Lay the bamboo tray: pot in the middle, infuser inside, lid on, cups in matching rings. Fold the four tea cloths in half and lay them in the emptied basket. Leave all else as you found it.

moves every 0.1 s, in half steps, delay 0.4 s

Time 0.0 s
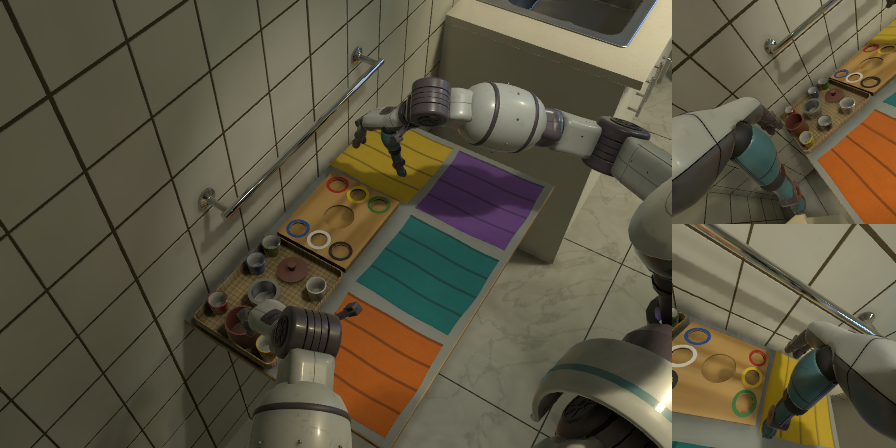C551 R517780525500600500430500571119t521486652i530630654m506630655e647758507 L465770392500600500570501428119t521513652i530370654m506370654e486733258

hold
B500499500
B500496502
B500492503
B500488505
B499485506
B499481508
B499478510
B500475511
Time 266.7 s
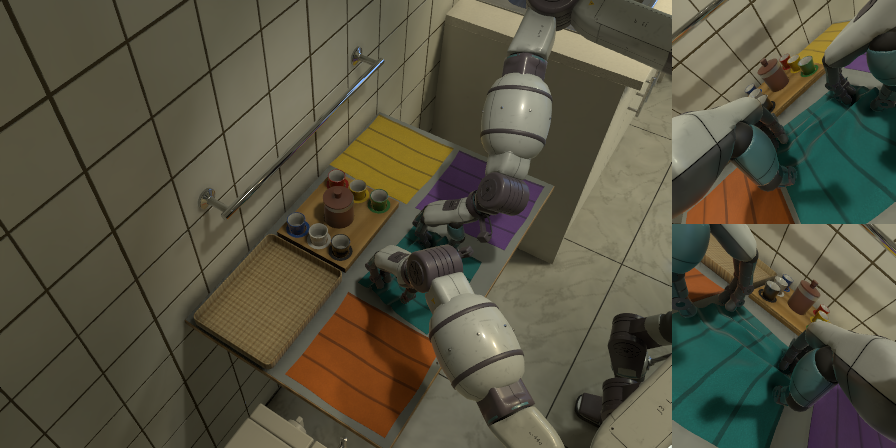C551 R553817485500600500411500545032t522534652i530584654m506589654e611700564 L523810451500600501566501425045t521475653i530409654m506409654e587769327

R500508502t500502500
R500508502500500498500t500503500i500497500m500498501
Rm500498500
Rt500503500i500497500m500498500
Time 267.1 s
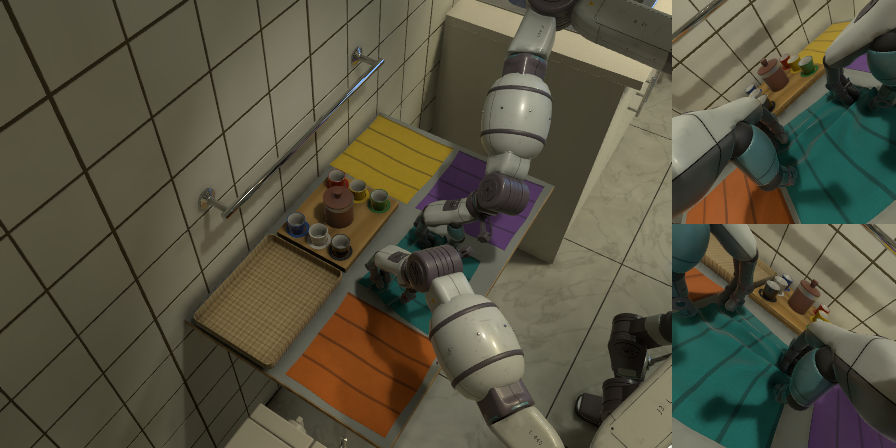C551 R553817485501600500411500545025t522537652i530582653m506584653e611700564 L523810451500600501566501425045t521475653i530409654m506409654e587769327

Rt500503500i500496500m500498500
Rt500503499m500498500
Rt500503499i500496499m500497500
Rt500503499i500495499
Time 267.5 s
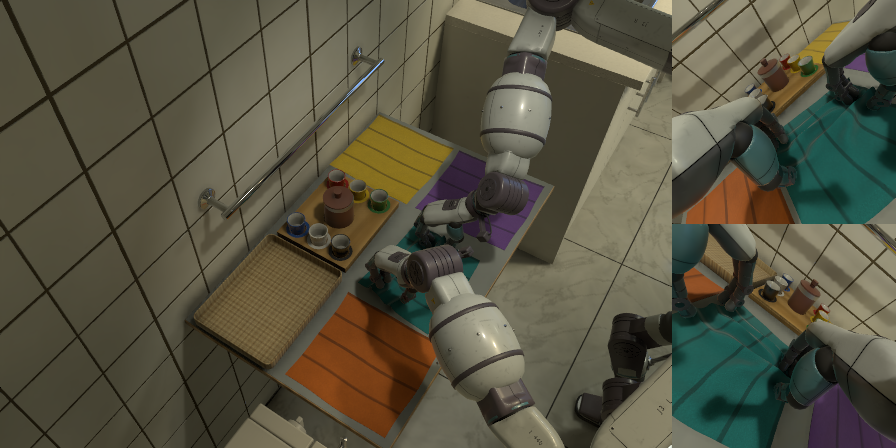C551 R553817485501600500411501545022t522539652i530581654m506582654e611700564 L523810451500600501566501425045t521475653i530409654m506409654e587769327

hold
hold
Rm500499500
L500502500t500502500i500498500m500498500
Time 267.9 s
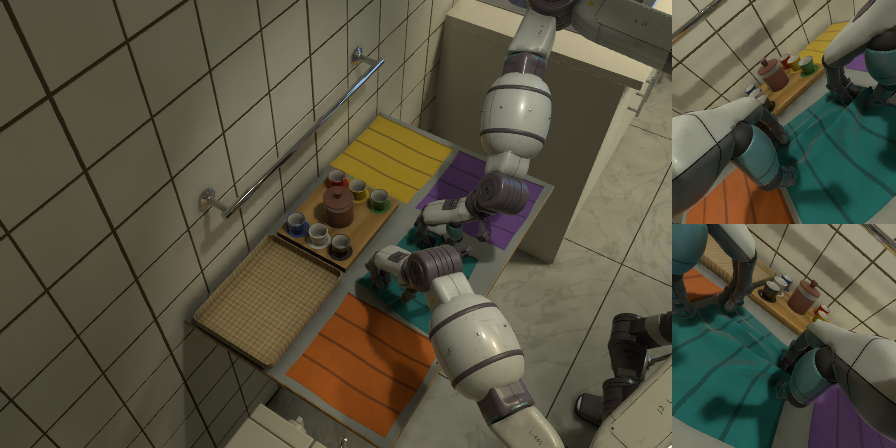C551 R552817485500600500411500545016t522543651i530580654m506579654e611700564 L523810451500600501566501425045t521475653i530409654m506409654e587769327

L500512500
Ri500495499m500499500 L500524500
L500530500
L500528498
Rt500501500 L502522498
L502514498
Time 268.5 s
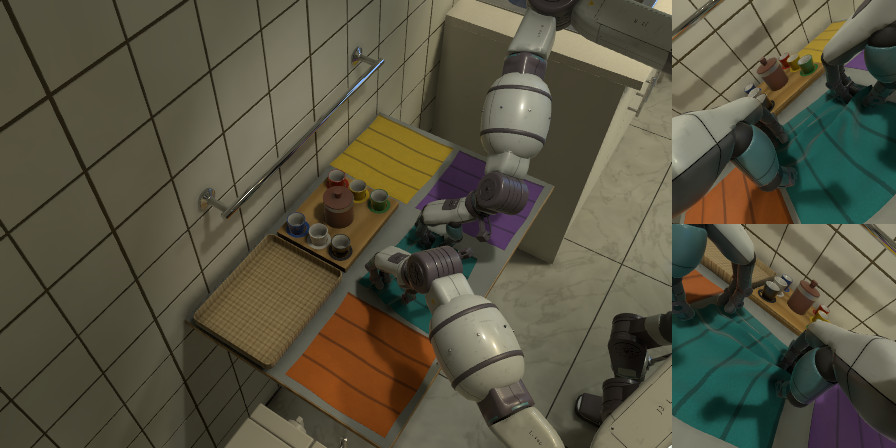C551 R552817485500600500411500545014t522544651i530579654m506578654e611700564 L523812451500600501566501425048t521476653i530408654m506408654e587769327

hold
Rm500499500 L500512500m500499501
Rt500501500i500495499 Lt500497500i500501500m500500501
Lt501493500i500504500m500501500
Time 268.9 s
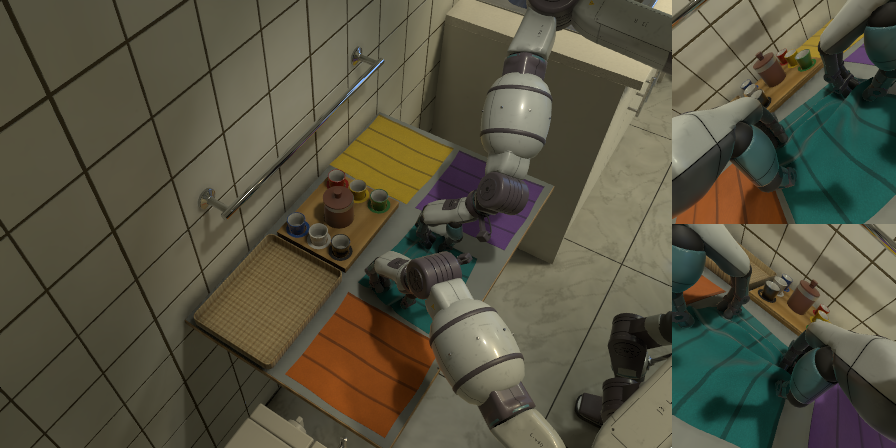C551 R553817485500600500411500545013t522544651i530578654m506577654e611700564 L523816451499600501566501425048t521476653i530407654m506407654e588771327

L502510498m500501500
hold
Lm500502500
Rm500499500 Lt500496500
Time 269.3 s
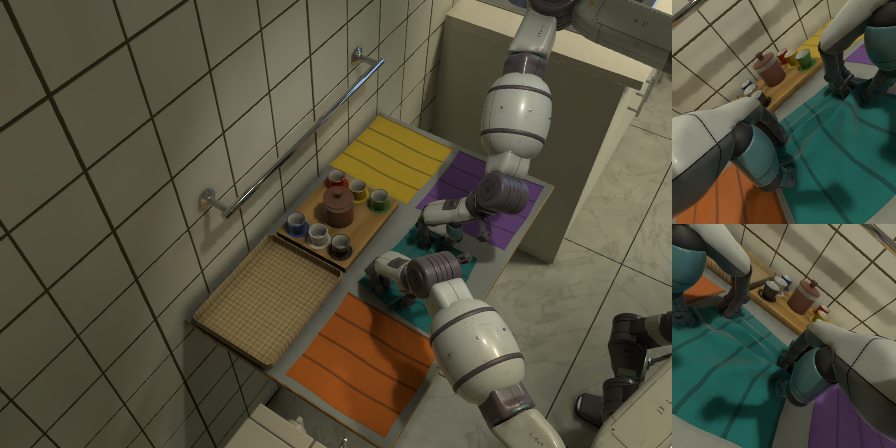C551 R553817485500600500411500545012t523545651i530578654m506577654e611700564 L523816451499600501566501425048t521476653i530408654m506407654e588771327

Rt499501500 Lt500497500i500499500
hold
Ri500495499
Rt500501500
Lt500498499
Rm500499500
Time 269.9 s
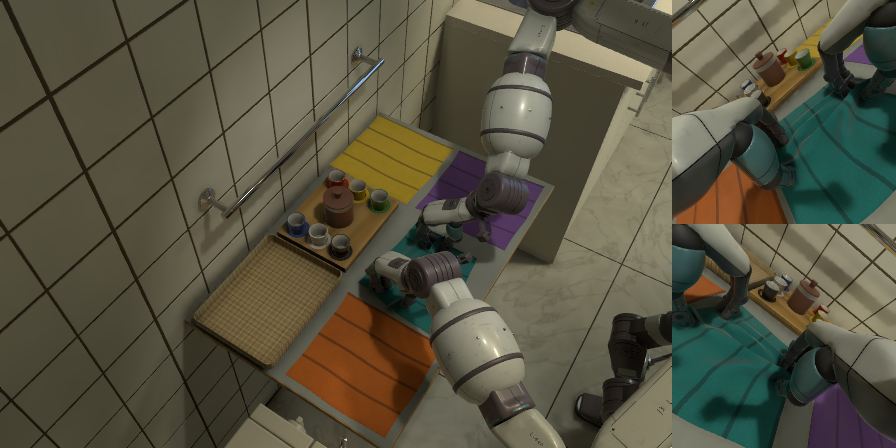C551 R553817485500600500411500546011t522546651i530578654m506576654e611700564 L523816451500600500566500425045t521475653i530411654m506408654e588771327

Rt500501500i499494499 L500510500t500499500
L500508500
Lm500500501
Rt500501500m500499500 Lt501494499i500503500m500501500
Lt501490498i500506499m500503499
Lt501489498i500506499
Rt500501500i500494499m500499500 Lt501491499i500505499m500504500
L500508500500500498500
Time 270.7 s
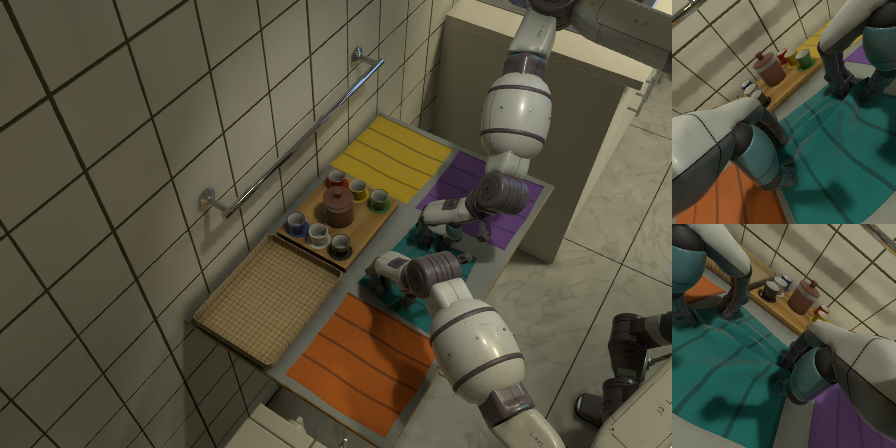C551 R552817485500600500411500545008t522547651i529576654m506575654e611700564 L523816451500600500566501425046t521475653i530410654m506408654e588771327

Rt500501500 Lt501494499i500502500m500503500
Rt500501500m500499500 Lt500495499i500503500m500503500
Ri500494499 L502508498i500503500m500503500
Rt500501500 Lt500497500i500503500m500503500
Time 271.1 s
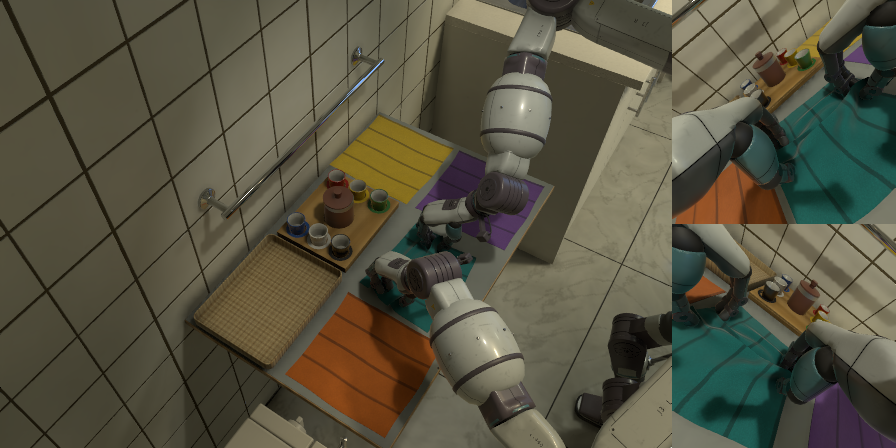C551 R552817485500600500411500545006t522548651i529576655m506574654e611700564 L523816451500600501566501425034t522468652i529416653m506410654e588771327

Rt500501500i500494498m500499500 L502510498t500498500m500504500
Rt500502500 Lt500498500i500503499
Ri500494498m500499500 Lt500498500i500503499m500505500
hold
Rm500499500 Lt500498500i500502500
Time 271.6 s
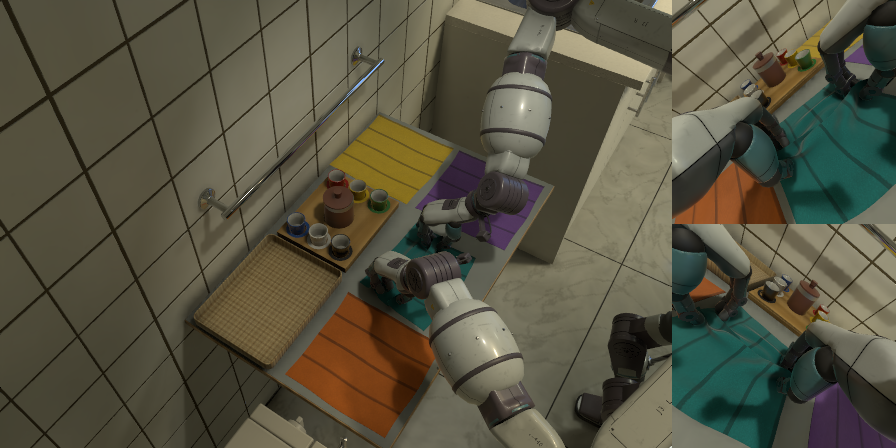C551 R552817485500600500411500546004t522549651i530575655m506573654e611700564 L523816451500600501566501425026t522462651i529419654m506412653e588771327

Lt500498500i500502500m500505500
Rt499500500 Lt500498500i500502500
Rt499499500 L501508496i500503500
Ri500497500 Lt500498500m500506500
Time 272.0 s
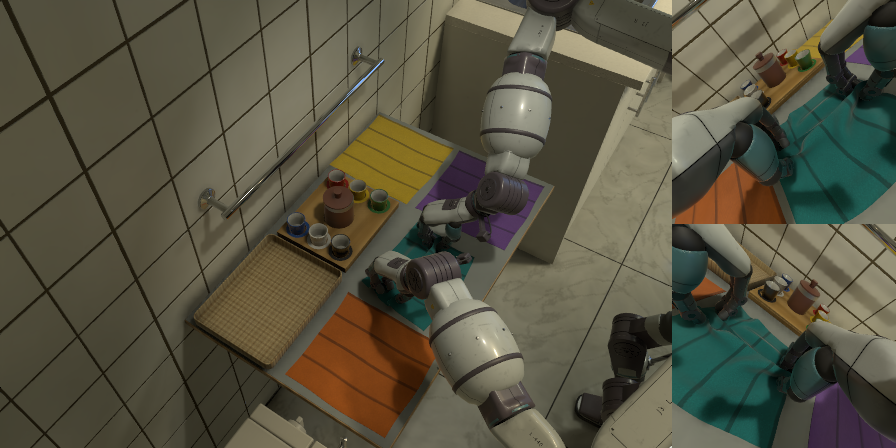C551 R553817485500600500411500545001t522550651i530572654m506572654e611700564 L523816451499600501566501425023t522460651i529421653m506413654e588771327

Rt500498501 L501510496t500498500i500503500
Ri500498500 Lt500498499m500506499
Lt500498499i500503499m500506499
Rt500499500 Lm500506499
hold
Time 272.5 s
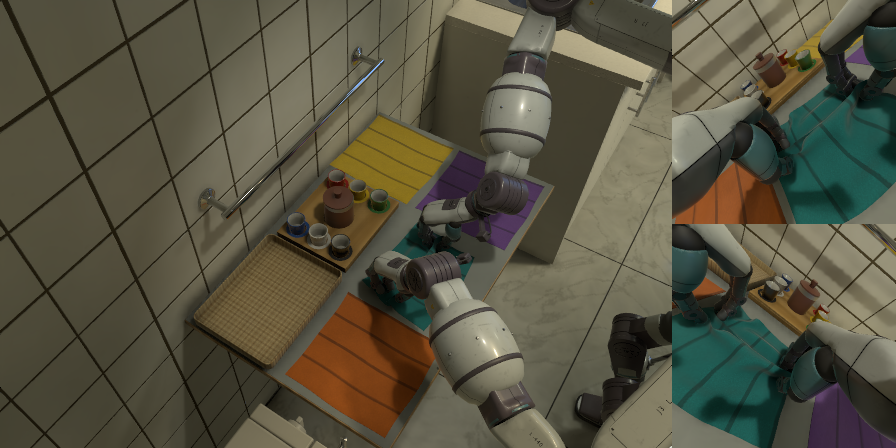C551 R553817485500600500411500545002t522549652i530572654m506572654e611700564 L523816451499600501566501425018t523457651i529423653m506415654e588771327

Rt500498501
Ri500499500 L498500500500500500500
hold
Rt500499500 L500502500t499499500i500501500
Ri500498500 Li500501500m500501500
hold
Lt500499500i500501500m500502500
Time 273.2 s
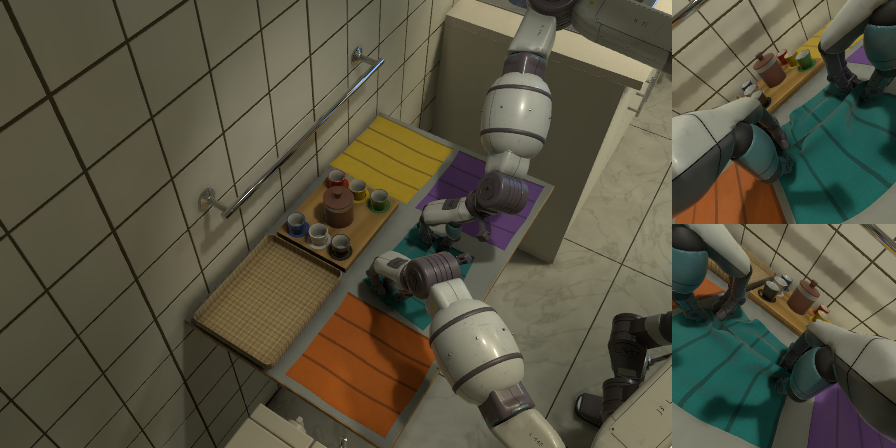C551 R553817485500600500411500545004t522547653i530572655m506571654e611700564 L523816451499600501566502424012t523455650i529426653m506419653e588771327

Rt500501500i500498499m500499500 Li500501500
R504508497t501506499i500495498m500498500 Lt500502501i500499501m501500500
R504506497t501510497i500492497m500496499 Lt500507502i500495501m500498500
Rt501511496i500490497m500496499 L502502498498500498500t499514503i501489502m500494501
Rt501510496 L503502495t499509502i501494501m500498501
L502496498t499511502i500493501m500495502
L500488498i500497500m500498501
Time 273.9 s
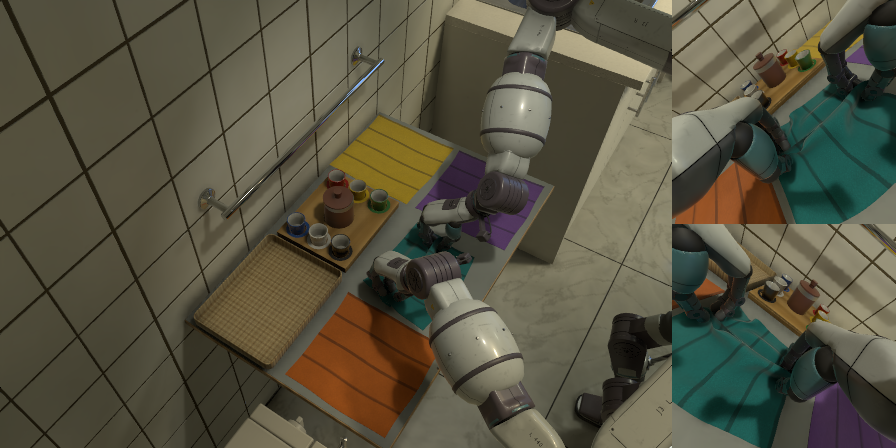C551 R553817485500600500411500546002t522548653i530572655m506570654e611700564 L523816451499600501566501425009t522454651i529427653m506422653e588771327

L500480500t500506500i500495500m500495500
L500474500t500499500i500501500m500500499
R502502500 L500472500t501501499i500498500m500497499
R502500500 L498474500m500499500
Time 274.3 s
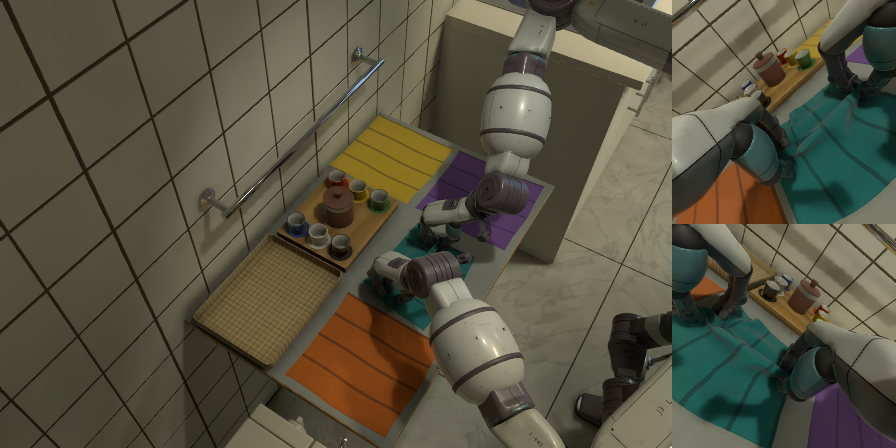C551 R553817485501600500411501545000t522550652i530569654m506569654e611700564 L523816451500600500566500425027t521465653i530418655m506418654e588771327

R502496500 L498480500t500505500i500495500m500495500
R500490500 L500484500t500502500i500498500m500499500
R500484500 Lt500504500i500496500m500496500
R500480500 Lt500506500i500494500m500494500
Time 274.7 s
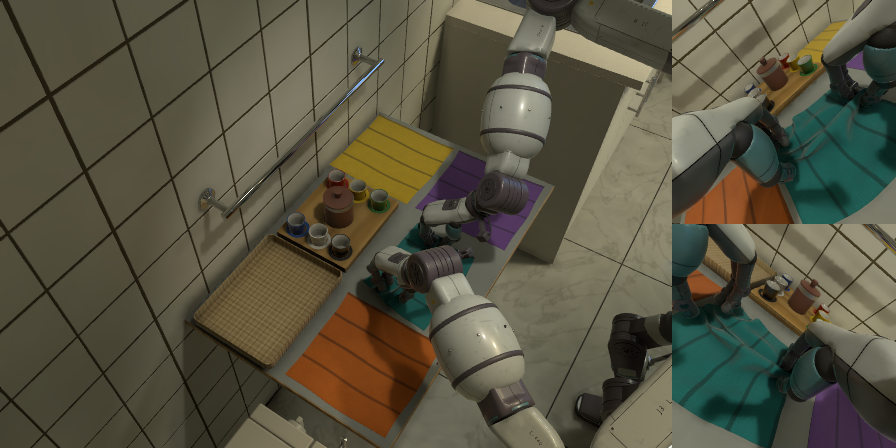C551 R553817485501600500411501545000t522549652i530569654m506569654e611700564 L523810451500600500566500425033t521469653i530416655m506415654e587769327

R500478500 Lt500507500i500492500m500493500
R498476500
R498476500 Lt500503500
R500478500
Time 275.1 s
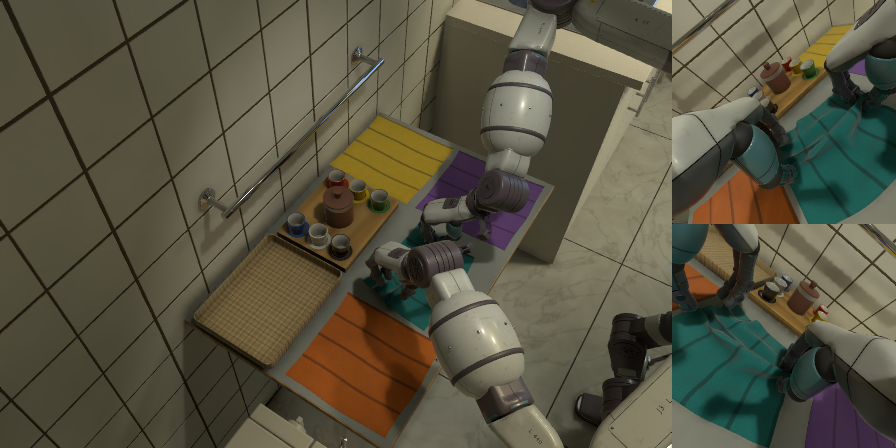C551 R553815485501600500411501545000t522549652i530569654m506569654e611699564 L523807451500600500566500425040t521472653i530412655m506412654e586768327

R500480500
R500482500
R500486500
R500490500
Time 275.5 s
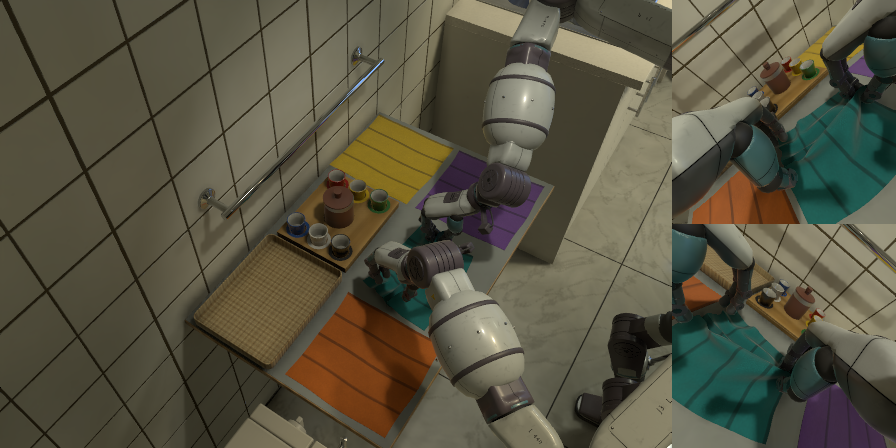C551 R553810485501600500411501545000t522549652i530569654m506569654e612695565 L523807451500600500566500425054t521479653i530404655m506405654e586768327

hold
hold
hold
hold
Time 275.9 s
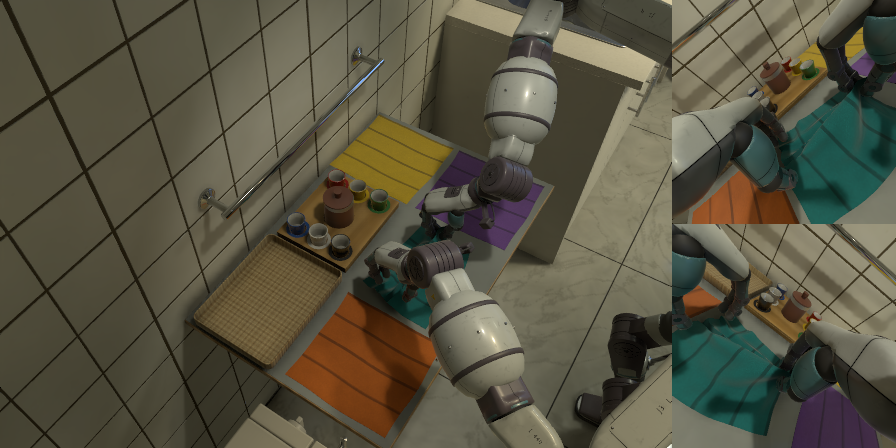C551 R553806485501600500411501545000t522550652i530569654m506569654e613693566 L523807451500600500566500425055t521480653i530404655m506405654e586768327

hold
L502498500
hold
L500500500
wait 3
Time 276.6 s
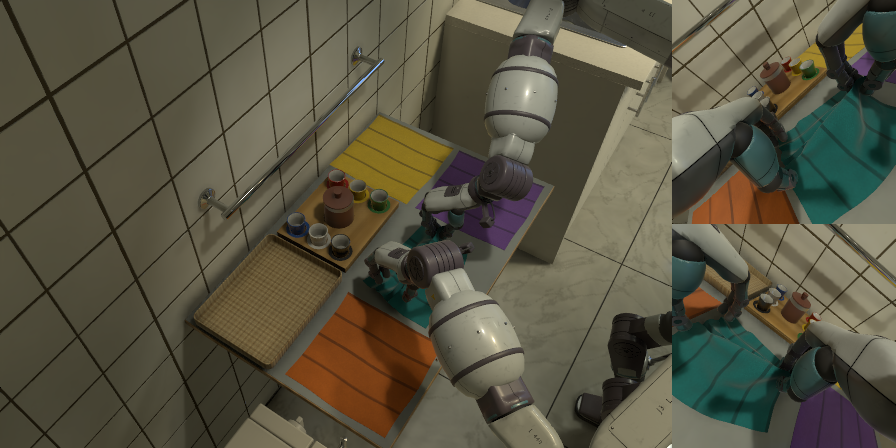C551 R553806485501600500411501545000t522550652i530569654m506569654e614692566 L523807451500600500566500424055t521480653i530404655m506405654e586768327

R500496500
R500494500
R498490498
R498486498
R498484498
R498484498e502480498
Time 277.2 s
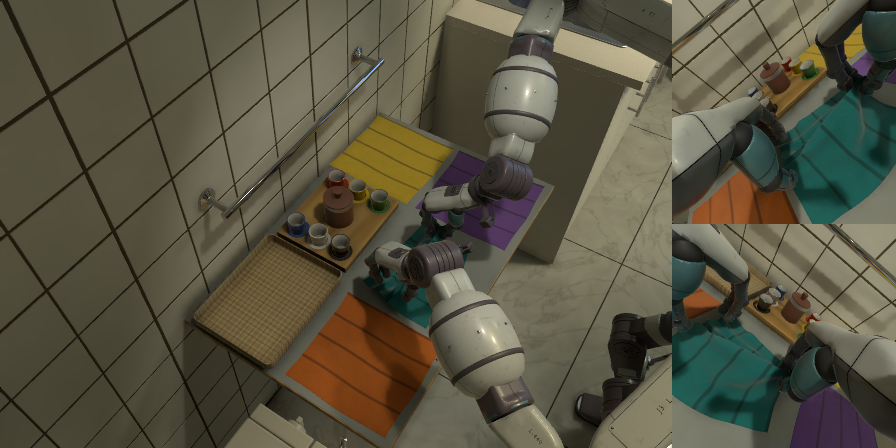C551 R553805485501600500411501545000t522550652i530569654m506569654e614692566 L523807451500600500566500425055t521480653i530404655m506405654e586768327

R498484498e502480498
R496482499e502486498
R498484498
R498484498
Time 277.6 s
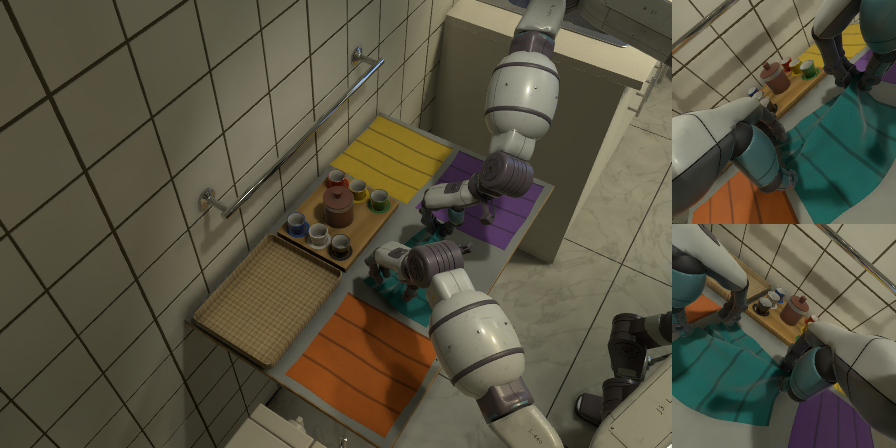C551 R552802485501600500411501545000t522550652i530569654m506569654e614690566 L523807451500600500566500425055t521480653i530404655m506405654e586768327

R498488500
R498492500
R498494500
R498496500
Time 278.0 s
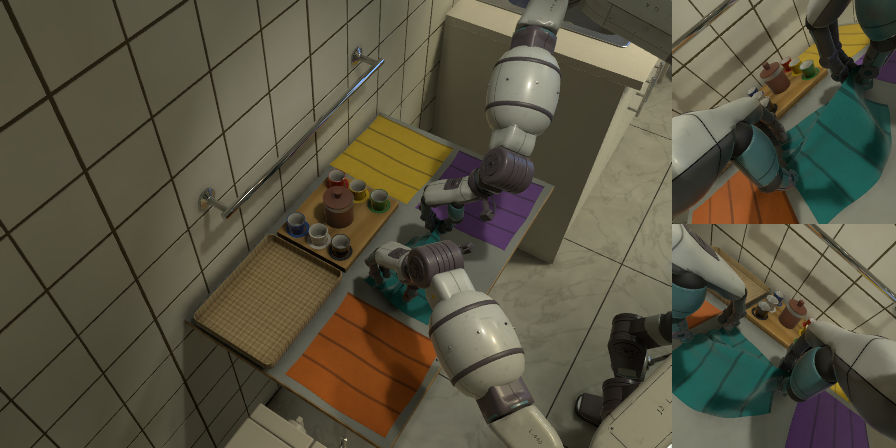C551 R552799485501600500411501545000t522550652i530569654m506569654e614687566 L523807451500600500566500425055t521480653i530404655m506405654e586768327

R500498500
hold
hold
hold
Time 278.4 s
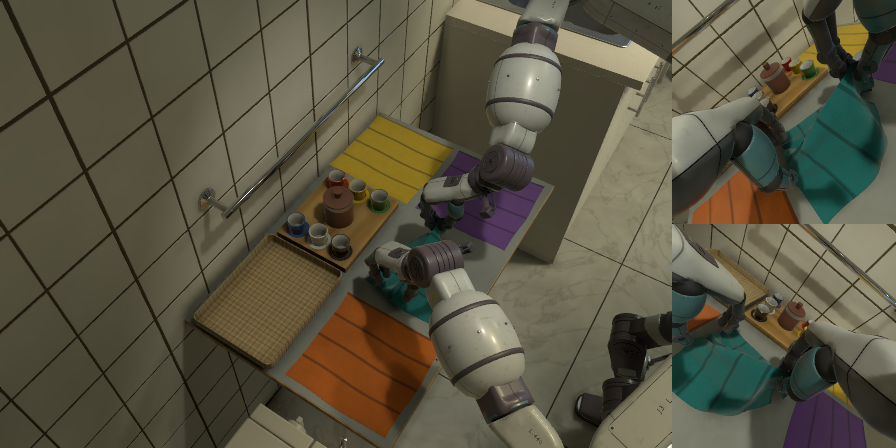C551 R551797485501600500411501545000t522550652i530569654m506569654e615686566 L523807451500600500566500425055t521480653i530404655m506405654e586768327

L503500504i500501500
L505502507
L508502513
L510504515
L513508516500502500500
L512512514t500499500
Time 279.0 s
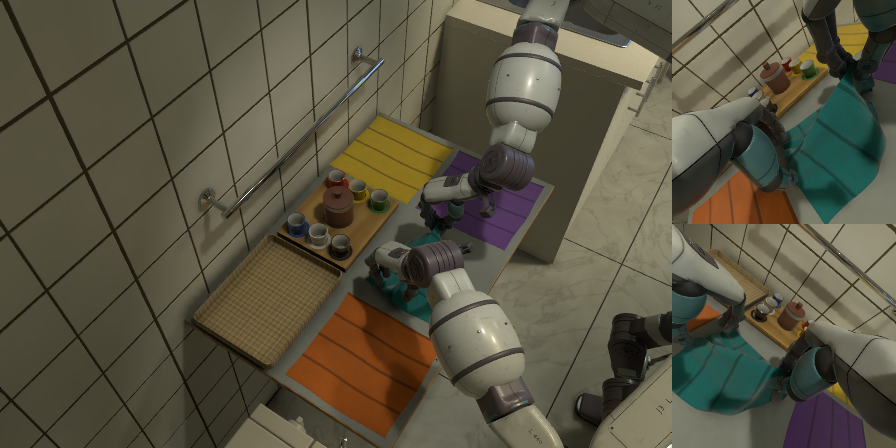C551 R551797485501600500411501545000t522550652i530569654m506569654e615686566 L524807451500600500566500425055t521480653i530404655m506405654e586768327

L510518511
L505522507
L503522504
L502520502
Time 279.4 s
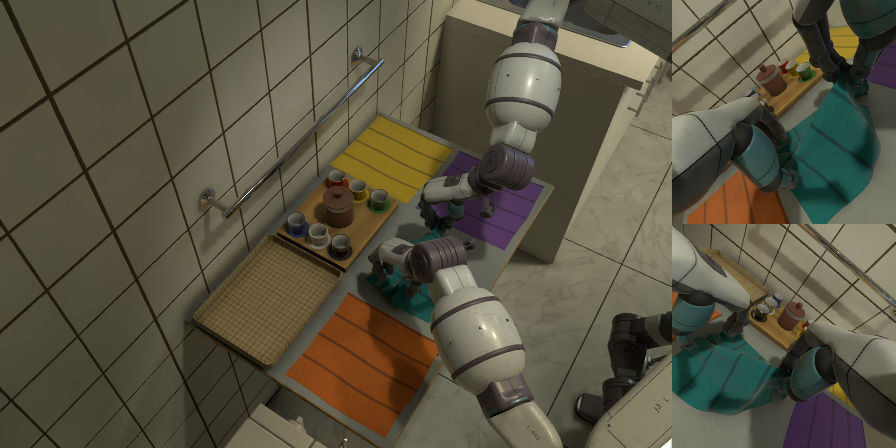C551 R551797485501600500411501545000t522550652i530569654m506569654e615686566 L526808454500600500565500424055t521480653i530405655m506405654e585770329

L502516500
L500514500t500498500i500502500m500501500
L500510500t500497500
L502506502t501491499i500505499m500502500
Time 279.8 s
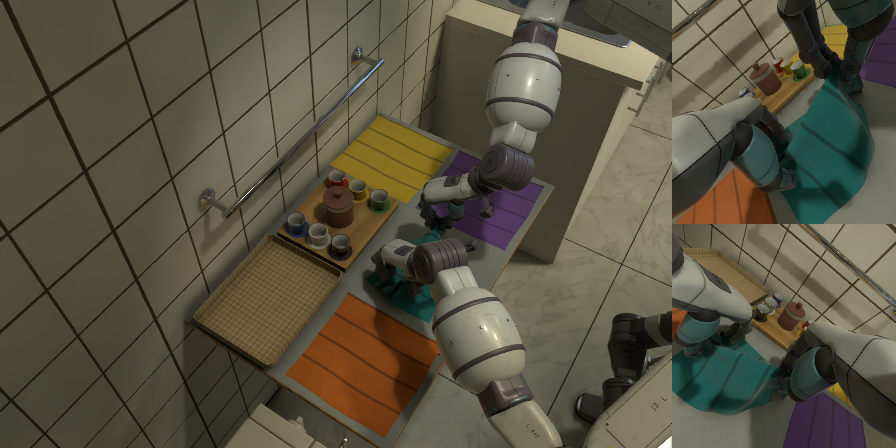C551 R551797485501600500411501545000t522550652i530569654m506569654e615686566 L527812456500600500565500424054t521479653i530405655m506405654e586772330

Lt501487498i500508499m500504499
L500502500
Lt500493499i500506500m500504500
Lm500504500
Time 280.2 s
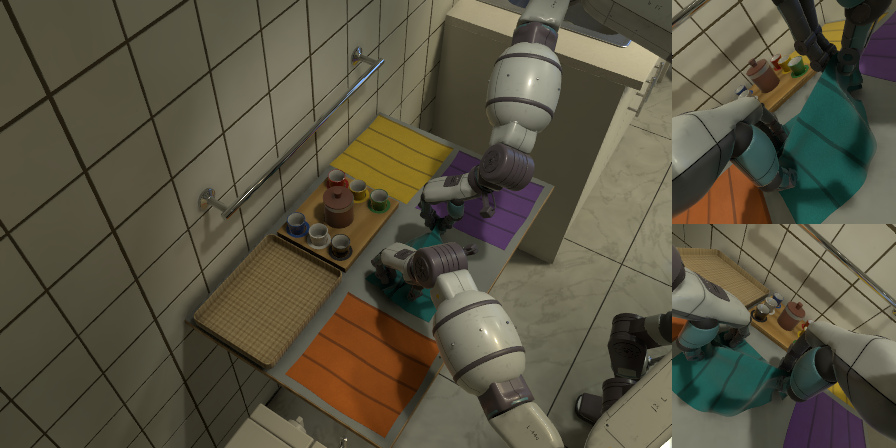C551 R551797485501600500411501545000t522550652i530569654m506569654e615686566 L527815456500600500565500424052t521478653i530406655m506405654e587773330

Lt500497500i500504500m500504500
Lt500495500i500504500m500504500
Lt500494499i500505499m500504500
Lt500494499i500505499m500505500
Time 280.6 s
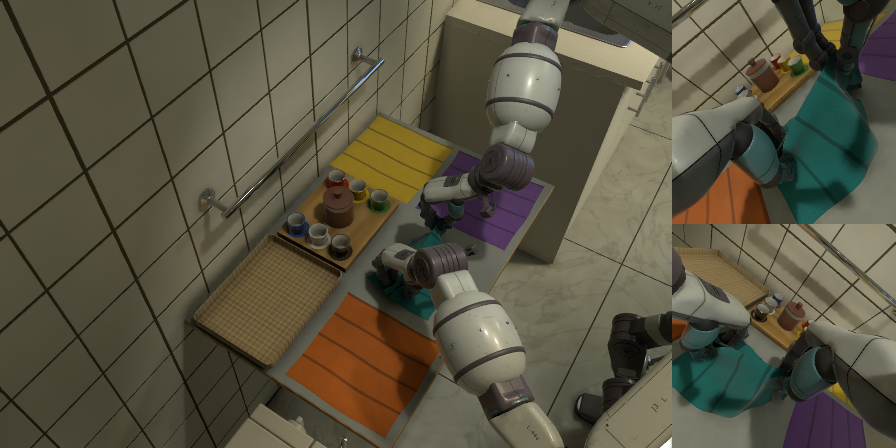C551 R551797485501600500411501545000t522550652i530569654m506569654e615686566 L527816456500600500565500424034t522466651i530414654m506409653e587774330

Lt500494499i500505499m500505500
Lt500495499i500504499
Lt500495499i500504499m500503499
Lt500496499m500503499
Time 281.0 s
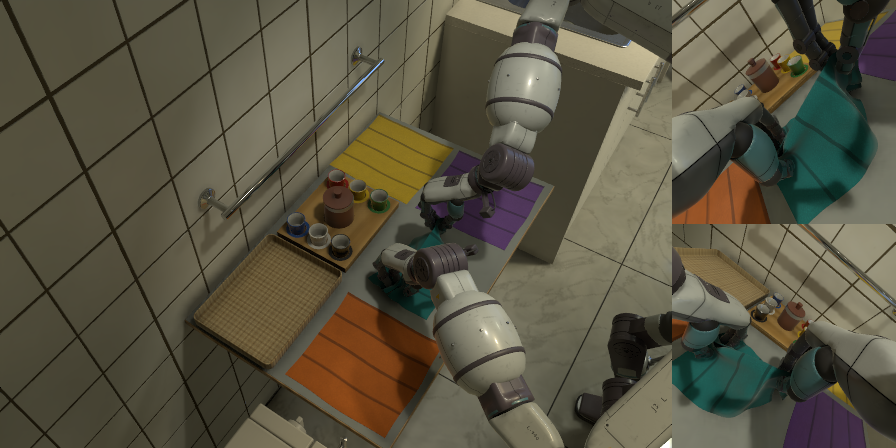C551 R551797485501600500411501545000t522550652i530569654m506569654e615686566 L527816456500600500565500424024t522461651i530419654m506414654e587774330

Li500503500
Lt500497500m500503500
Li500502500
Lt500498500i500502500m500502500
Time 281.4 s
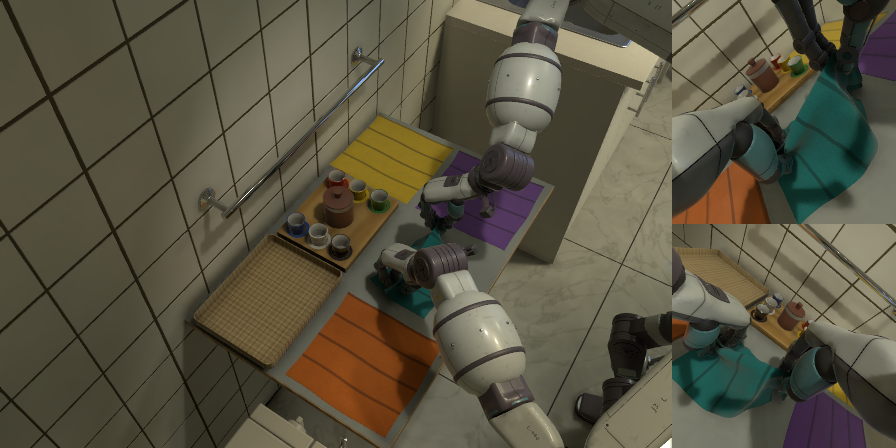C551 R551797485501600500411501545000t522550652i530569654m506569654e615686566 L527816456500600500565500424013t522455650i530424652m506419653e587774330

Lt500497500i500503500m500502500
Lm500502500
Lt500497500i500503500m500503500
Lt500497499i500503499m500503500
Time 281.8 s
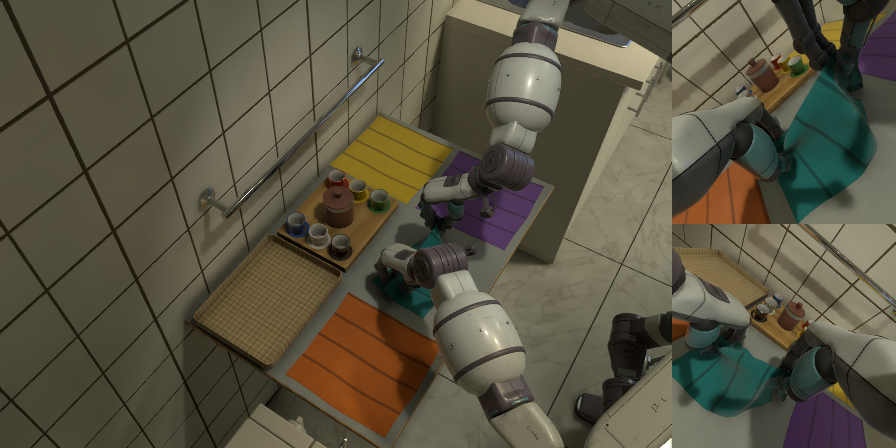C551 R551797485501600500411501545000t522550652i530569654m506569654e615686566 L527816456500600500565500424006t523451650i530427652m506423653e587774330

Lt500496499i500504499m500503500
Li500504499
Lm500502500
Lt500495499i500505499
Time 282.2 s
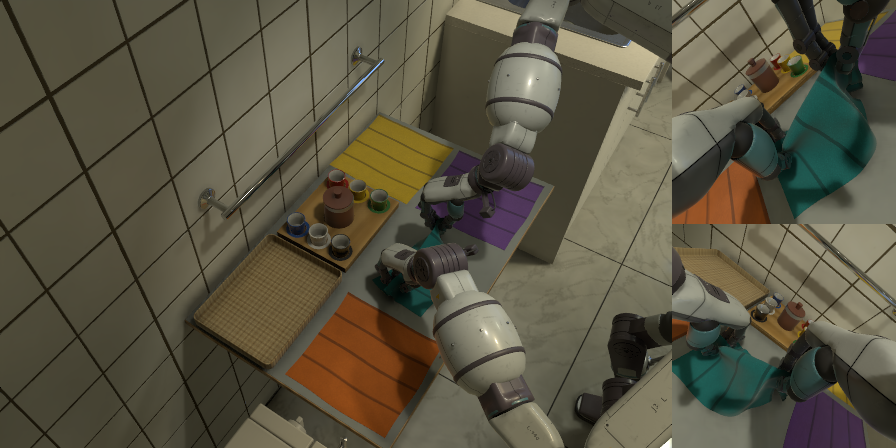C551 R551797485501600500411501545000t522550652i530569654m506569654e615686566 L527816456500600500565500424002t523450650i530429653m506425653e587774330

Lm500502500
Lt500494498
Li499506498m500502499
Lt500493498m500502499
R500498500 L500496500
R498498500500498500500 L500490498
R498496500 L500482498m500502500
R498494500500496500500 L500472498500502500500i500507498
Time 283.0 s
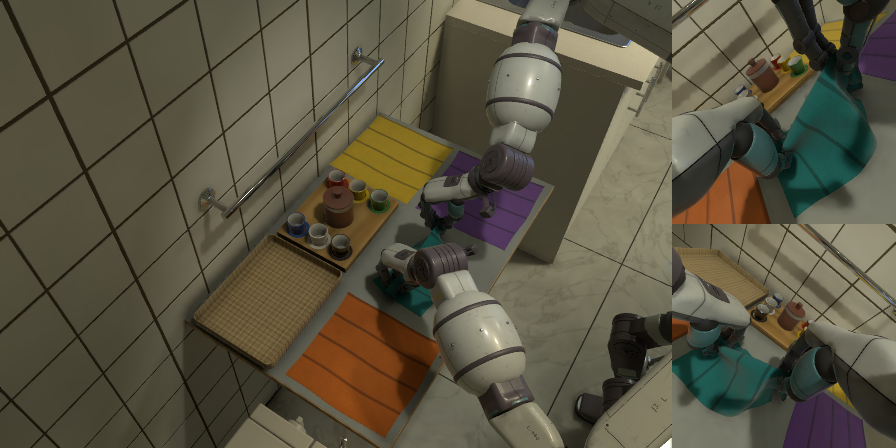C551 R551797485501600500411501545000t522550652i530569654m506569654e615686566 L527815456500600500565500424001t522450651i530429653m506428653e587774330

R498492500500494502500 L498464498e489480496
R496490503500494502500 L497462496500502500500m500502499
R496490503500494500500 L497462496i500507498m500503499
R494490501500494500500 L497462496498502500500t501492498
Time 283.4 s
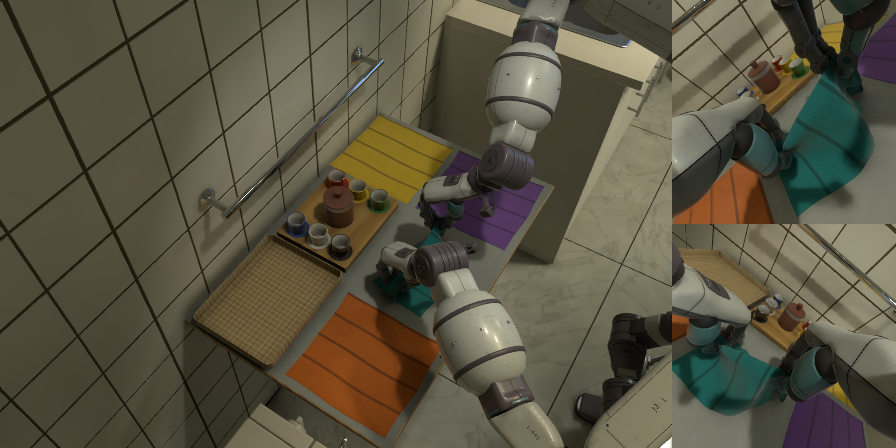C551 R551796484502600500410501544000t522550652i530569654m506569654e615685566 L527813456500600500565500424000t522450651i529429653m506429653e587773330

R494488499498494502500 L495460497
R492486499498494502500 L493462497i500508497
R492482499500494500500 L491464497t500491497
R490480498500494500500 L487464496
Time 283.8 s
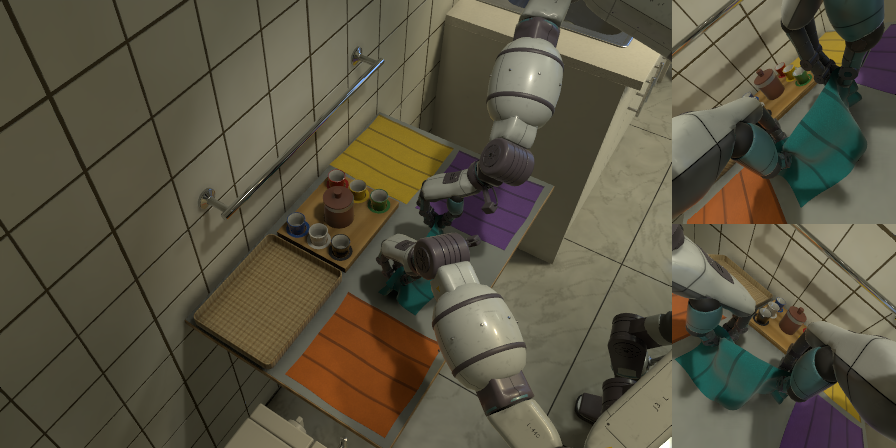C551 R550794485501600500408501540000t522550652i530569654m506569654e616684567 L527805455500600500564500423000t522450651i530430654m506430653e585769329

R487478496500494500500 L485466494
R485476496500494500500 L485468494
R486478498 L487472496
R490484498500496500500 L489478496
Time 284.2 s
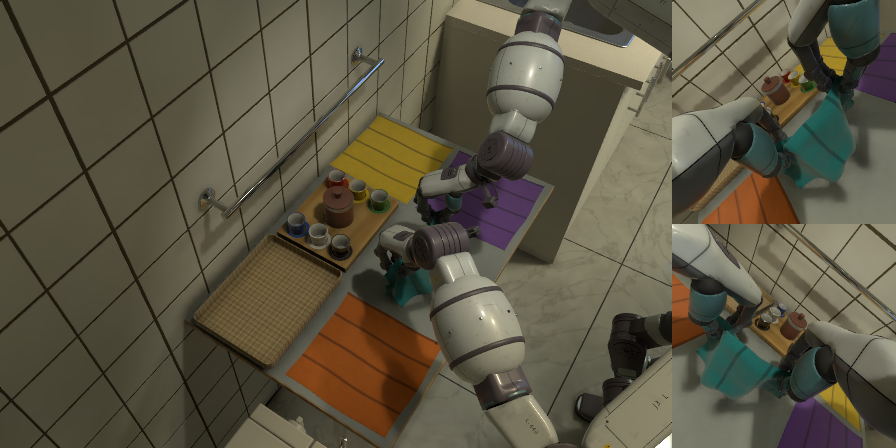C551 R549791485500600500407500536000t522550652i530569654m506569654e618682568 L525796454499600500563500423000t522450652i530429654m506430654e583766329

R494488499 L491484497
R494492499500498500500 L494488499
R496496501
R498498500
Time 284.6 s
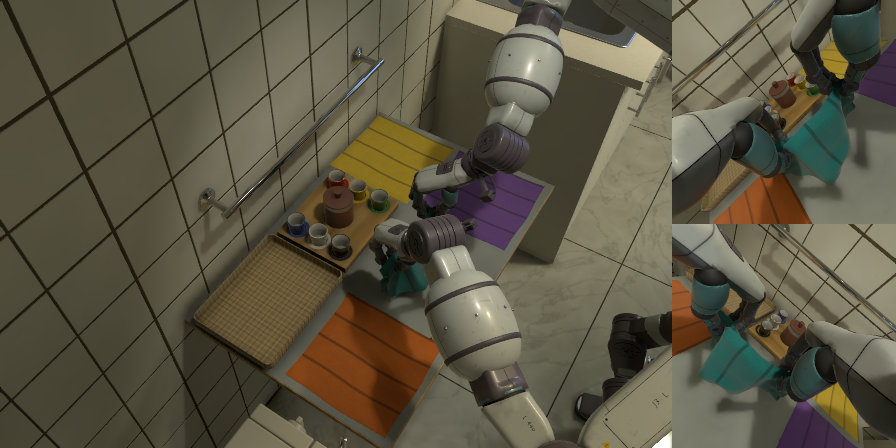C551 R546786484500600500405500533000t522550652i530569654m506569654e619679568 L523790453500600500563500423000t522450652i530429654m506430654e581763330

R500498500 L500500500
hold
hold
hold
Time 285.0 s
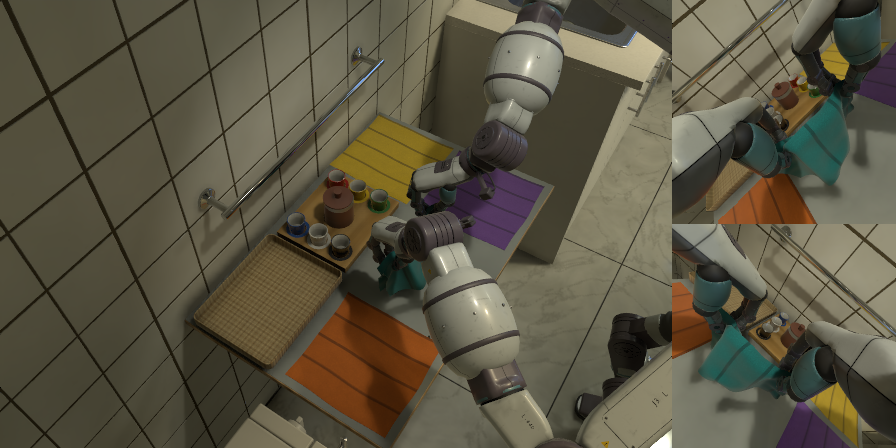C551 R545785484500600500405500531000t522550652i530569654m506569654e619678568 L522788453500600500563500423000t522450652i530429654m506430654e580762330

hold
R493500495 L493498493
R486500488 L486498486
R474498478e480498477 L476496475
R467496470e475494467 L469496468
R461496467 L464494465502500500500
R460496465 L462496463
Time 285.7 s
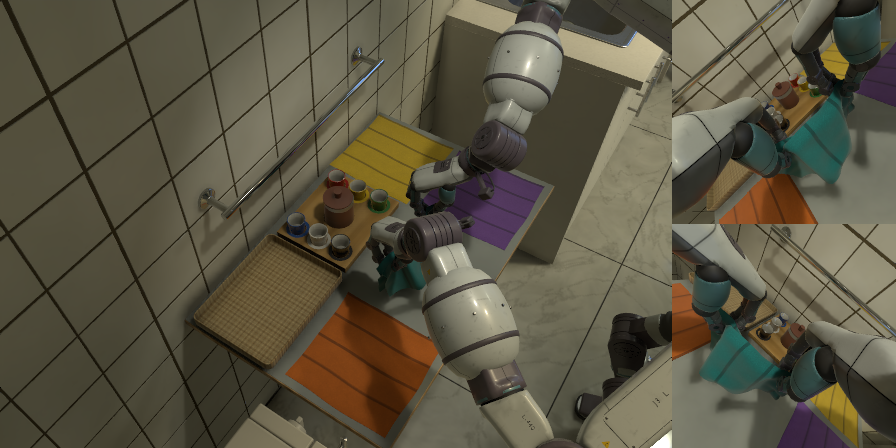C551 R544784483500600500405500531000t522550652i530569654m506569654e619678567 L521788452500600499563500423000t522450652i530429654m506430654e580762330

R461496467 L462496463500498500500e503480481
R461498467 L462494463500498500500
R460498465 L462494463
R460498463 L462498463
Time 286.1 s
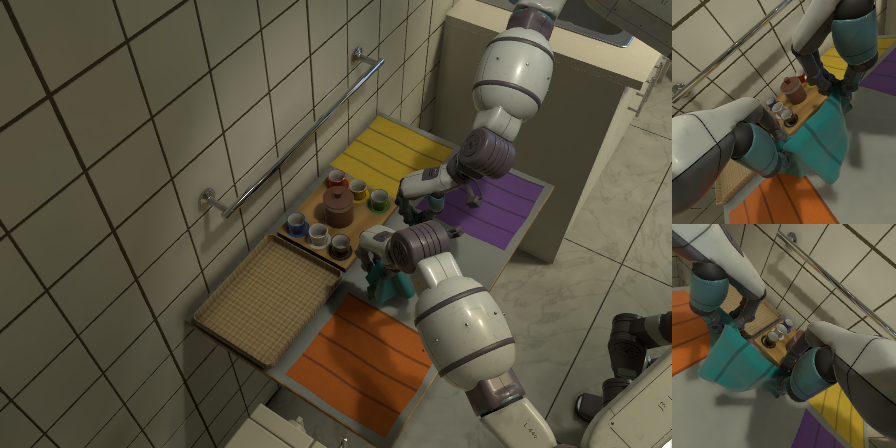C551 R536784477500600500405500531000t522550652i530569654m506569654e614678561 L514787445500600500563500423000t522450652i530429654m506430654e581760326

R462500463 L462500463
R462502463 L462502463
R462502465 L462502463
R462502463e478504461 L462502463
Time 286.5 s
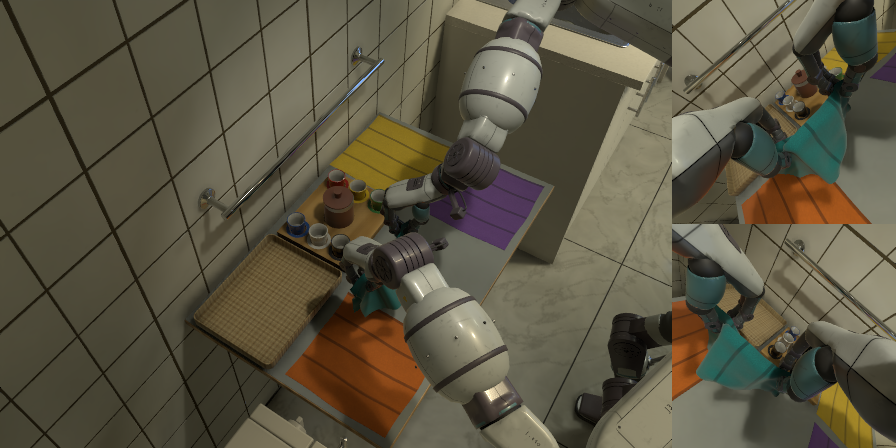C551 R528783469501600500405500531000t522550652i530569654m506569654e608680553 L506786437500600500564500423000t522450652i530429654m506430654e582756323

R462502463 L462502463
R462500463 L462502463
R464504463 L464506463
R462500463 L460502463
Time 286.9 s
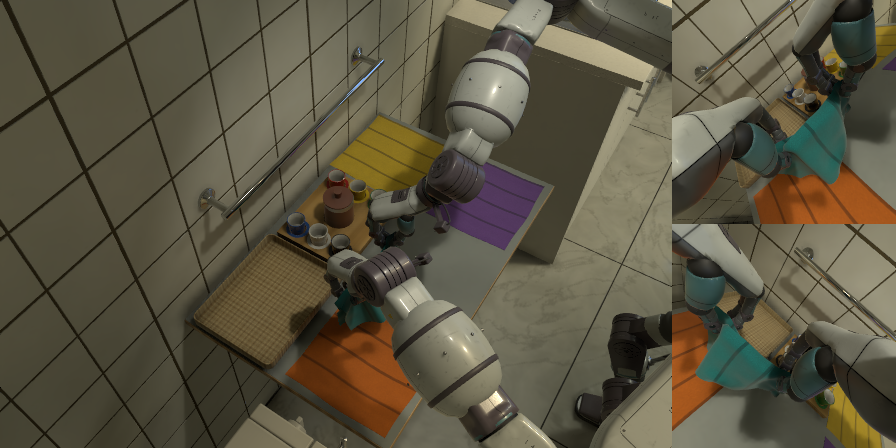C551 R520784461501600500405501531000t522550652i530569654m506569654e602682545 L498786429500600500564500423000t522450652i530429654m506430654e582755321

R462502465 L460502463
R462504465 L462502465
R461508467 L463506467
R462514473 L462514473
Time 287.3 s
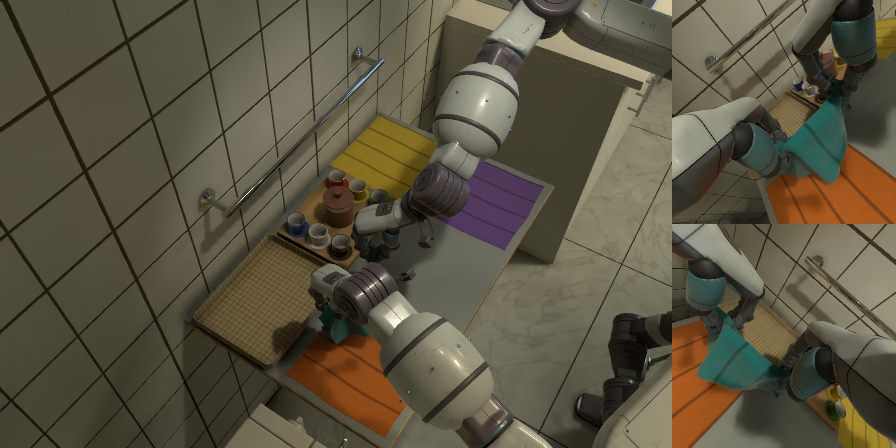C551 R512784453501600500405500531000t522550652i530569654m506569654e597684535 L490787421500600500564500423000t522450652i530429654m506430654e583753320

R466526487 L464528487
R468536501 L468538503
R470540515e494546503 L472542514
R469536521e496556511 L471536521
